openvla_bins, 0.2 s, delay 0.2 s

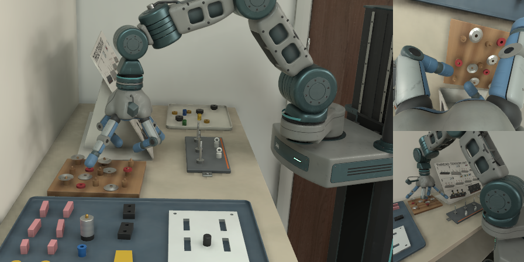R -159 55 1200, -6 95 29, -83 -21 51, 36, tips 0 -26 127, 124 0 138, 0 29 128, -124 0 138. Base. Camera 504, 4 -95 -32

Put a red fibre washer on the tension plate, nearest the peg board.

127 139 129 131 134 127 50 128 124 132 134 128 123 128 133 134 122 128 123 128 128 128
